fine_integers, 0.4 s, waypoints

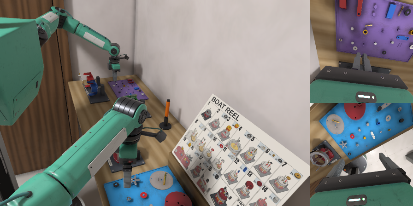R 518 -255 998, 0 0 -100, 0 -100 0, 110. L 389 675 869, 0 0 -100, 36 -93 0, 8. Base. Camera 530 -764 1536, 9 86 -50, 100 -6 8
51781,-25545,99828,31415,-4,-46,11000,38943,67508,86929,-30856,-5763,63,810,0,0,0

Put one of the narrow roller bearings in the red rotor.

51732,-25570,99855,31431,-4,-40,11000,24947,65107,95737,-31261,-5838,-93,1,1,1,-5
